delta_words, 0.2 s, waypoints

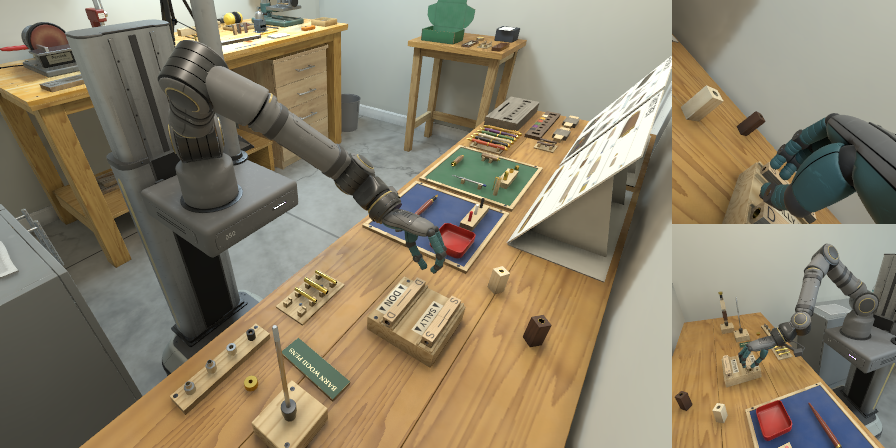R 163 472 506, 29 88 -37, 67 -46 -59, 14, tips 13 26 104, 18 53 105, 3 53 105. Base. Camera 552, -1 60 80, 100 1 0

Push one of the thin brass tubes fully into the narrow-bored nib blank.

R left 30 up 12 away 8 tipaway 2 cw 13 tipleft 1 close 3t500502500i500499500m500500500 B500500500
